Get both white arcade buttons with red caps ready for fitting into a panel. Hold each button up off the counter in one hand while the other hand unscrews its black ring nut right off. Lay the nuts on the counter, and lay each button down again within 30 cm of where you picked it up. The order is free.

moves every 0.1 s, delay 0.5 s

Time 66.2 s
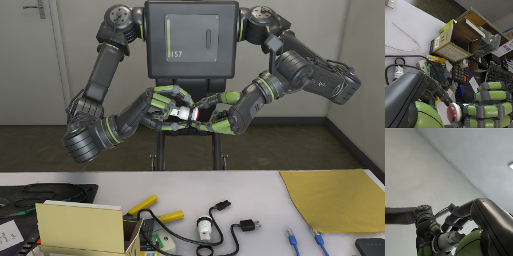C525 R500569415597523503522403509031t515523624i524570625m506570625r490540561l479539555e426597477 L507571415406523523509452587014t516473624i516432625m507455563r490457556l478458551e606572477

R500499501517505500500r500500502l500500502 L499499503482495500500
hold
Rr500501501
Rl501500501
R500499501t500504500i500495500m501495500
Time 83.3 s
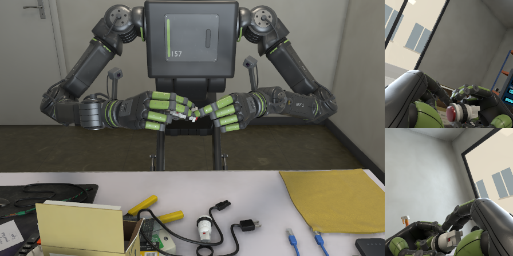C525 R500568415597522503518435426032t515523625i524570625m506571626r490540566l479539559e406595488 L508571415405524480490539591014t516473624i516432625m507455563r490457556l478458551e603594496

R498498501455489498500t501518495i499490498m500489496r500500497 L501501497545510500500
R498498502456489498500r500500497l501501497e524481467 L500501498544510500500
R498498502459490499500t502519495r500500497 L500501499540510500500
R498498502465492500500t502519495i499493498m500491497r500500497l500500498 L501501499534509500500
R498498502479495500500t502517495r500501497l500500498 L500500500521505500500
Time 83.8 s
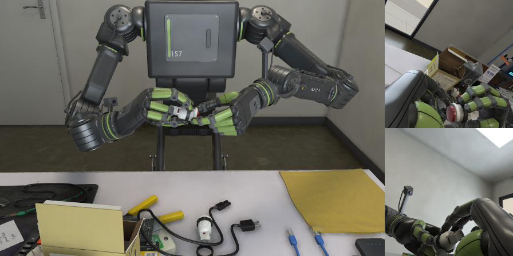C525 R500569415597523503523404487026t515527623i523568625m506569625r490540563l479539557e425601482 L507571414403523512505472596014t516473624i516432625m507455563r490457556l478458551e609575482

Rt501515496i499494499m500492498l500501498
Rt501514497m500493498r500501498
R499499502500500500500t500513497i499494499r500501498l500501499
Rt500511497i500495498m500494497r500501499l500501499
Rt500510498i500496499m500495498r500501499 L501500500500500500500
